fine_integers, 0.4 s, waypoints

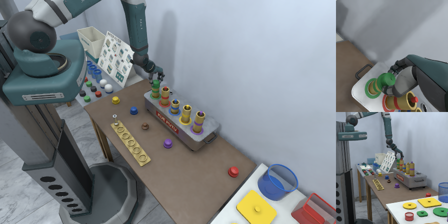R 459 291 232, 0 0 -100, 83 56 0, 36, tips 15 20 124, 24 72 125, 6 71 125. Camera 330 -589 900, 17 68 -72, 98 -18 6
45867,29104,23157,-14678,-27773,-20,3622,1491,1986,12442,2381,7164,12530,623,7051,12528

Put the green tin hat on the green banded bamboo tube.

44849,29473,27073,-14678,-27769,-10,5387,1488,1227,12433,2384,8089,12526,624,8178,12522
